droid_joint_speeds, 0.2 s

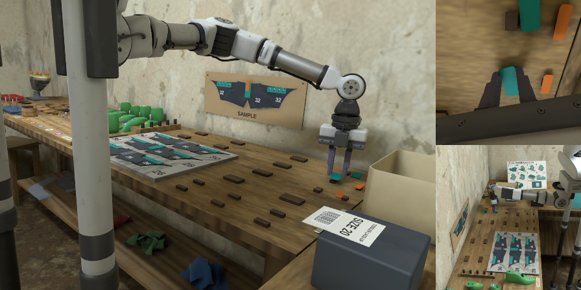R joints 1 98 110 81 79 72 -85, 700 -372 25, 0 0 -100, 10 -99 0, 25. Torso joints 636. Base. Camera -149 -526 280, 82 52 -24, 54 -84 6

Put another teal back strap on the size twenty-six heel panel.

[-0.26, 0.23, -0.13, 0.34, -0.11, 0.10, 0.00, 0.87, 0.000, 0.000, 0.000, 0.00]
